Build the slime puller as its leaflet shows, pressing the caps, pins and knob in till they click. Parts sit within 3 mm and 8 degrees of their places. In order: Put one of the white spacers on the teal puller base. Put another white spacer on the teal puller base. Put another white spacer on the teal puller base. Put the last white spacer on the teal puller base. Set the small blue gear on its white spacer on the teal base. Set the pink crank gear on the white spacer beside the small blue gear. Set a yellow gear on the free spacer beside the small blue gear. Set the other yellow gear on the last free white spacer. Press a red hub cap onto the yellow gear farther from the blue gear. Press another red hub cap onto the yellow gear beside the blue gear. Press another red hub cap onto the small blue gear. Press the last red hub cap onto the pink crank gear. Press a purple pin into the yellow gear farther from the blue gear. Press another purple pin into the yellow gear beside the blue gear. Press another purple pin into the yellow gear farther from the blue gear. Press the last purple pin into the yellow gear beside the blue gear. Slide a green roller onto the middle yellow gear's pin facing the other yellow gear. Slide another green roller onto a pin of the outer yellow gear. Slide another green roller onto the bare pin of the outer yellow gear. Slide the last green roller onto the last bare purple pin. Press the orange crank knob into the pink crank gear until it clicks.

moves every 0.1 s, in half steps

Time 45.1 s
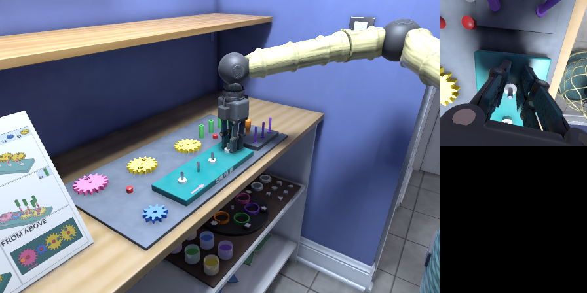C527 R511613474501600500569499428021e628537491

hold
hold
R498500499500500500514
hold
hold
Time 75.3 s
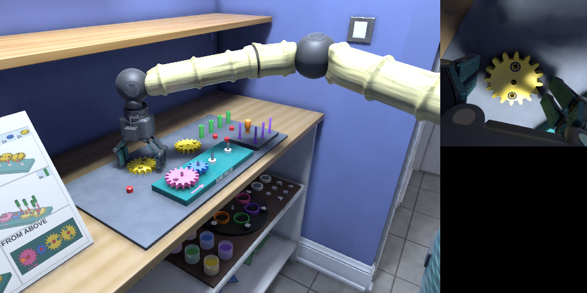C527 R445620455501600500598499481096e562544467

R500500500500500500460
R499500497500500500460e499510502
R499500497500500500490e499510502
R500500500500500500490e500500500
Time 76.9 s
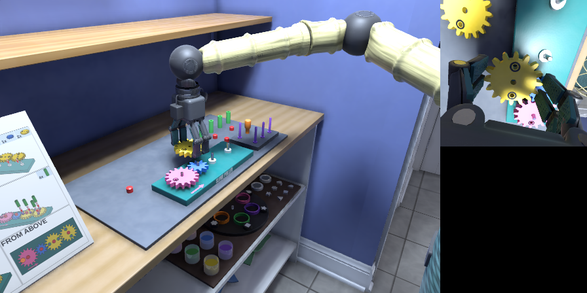C527 R480605455500600501570501428086e595532483

R579502498
R564506495
R546506497
R527502499
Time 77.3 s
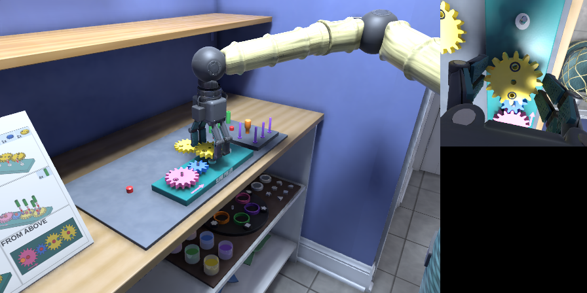C527 R494606454500600501569500428086e608531486

R513500499
hold
hold
hold
R501500498
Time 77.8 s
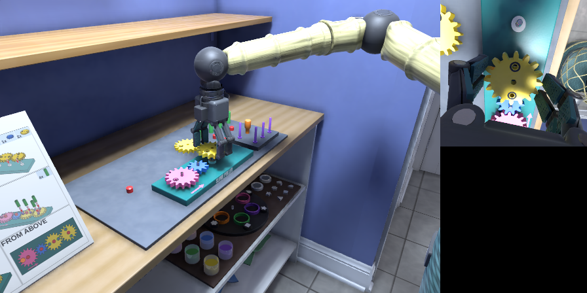C527 R496606454501600500569500428086e609531487

hold
R500504500
R498508499
R498510499
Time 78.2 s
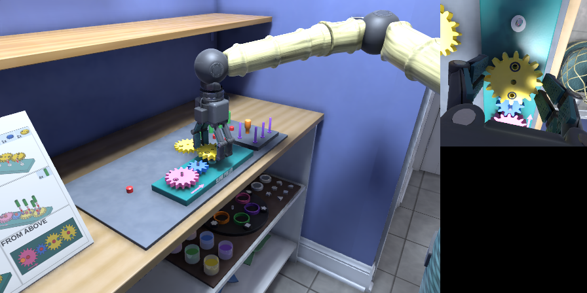C527 R496607454501600500569500428086e609532487

R501508498
R501508498
R500510500
R500510500
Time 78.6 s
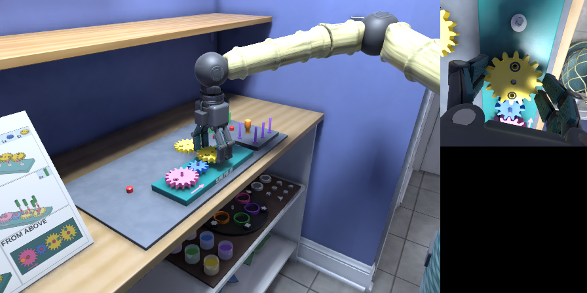C527 R496610454501600500569500428086e609533487

R500510500
R499510497
R499510497
R500510500
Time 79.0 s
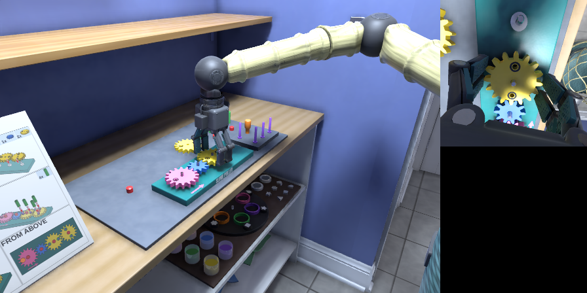C527 R496612454501600500569500428086e609533487

R500506500
R500504500
hold
hold
R499500497500500500520
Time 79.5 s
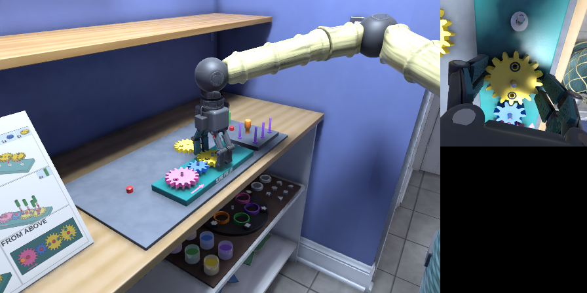C527 R496613454501600500569500428086e609534487

hold
R500498500
R500496500
R500484500
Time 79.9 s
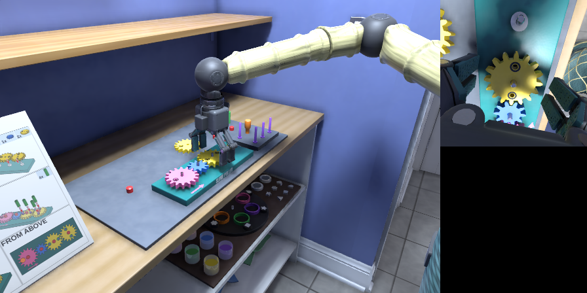C527 R496612454501600500569500428106e609534487

R498474503500498500500
R482474526500482500500
R464480556500464500500
R453490572500448500500e473516496
